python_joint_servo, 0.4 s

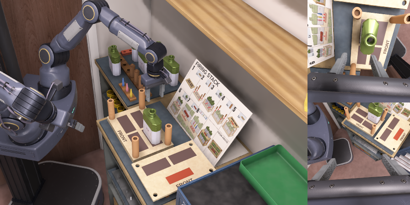R joints -9 -3 -33 81 13 100 -102, 349 -341 439, 10 54 -84, 98 -18 0, 110. L joints -22 46 -5 66 -16 75 -26, 563 72 242, 0 0 -100, -77 -64 0, 55. Torso joints 567. Base. Camera 789 -1114 1300, -14 73 -67, 98 20 1
right.servo_j([-0.161, -0.046, -0.580, 1.416, 0.221, 1.752, -1.785])
right.gripper.move(0.110)
left.servo_j([-0.391, 0.809, -0.091, 1.158, -0.275, 1.301, -0.462])
left.gripper.move(0.055)
torso.move(0.567)
base.move(0.000, 0.000, 0.000)

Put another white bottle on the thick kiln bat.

left.servo_j([-0.218, 0.706, -0.114, 1.232, -0.286, 1.266, -0.632])
left.gripper.move(0.058)
